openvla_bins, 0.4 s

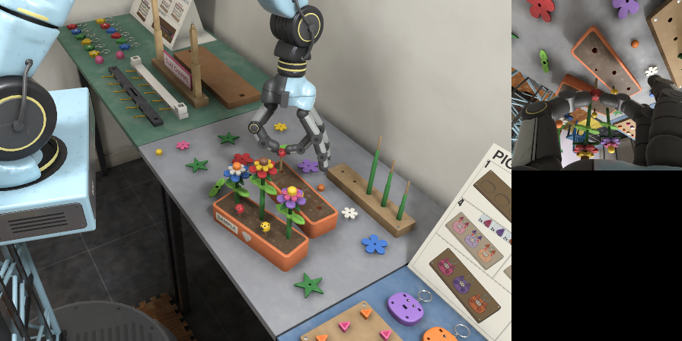R 60 -43 1097, -8 90 42, 97 16 -16, 12, tips 0 -21 158, 30 96 176, 0 15 160, -30 96 176. Camera 794, 2 -78 -63

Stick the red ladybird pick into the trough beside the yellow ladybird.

126 140 137 128 128 128 0 128 128 128 128 128 128 128 128 128 128 128 128
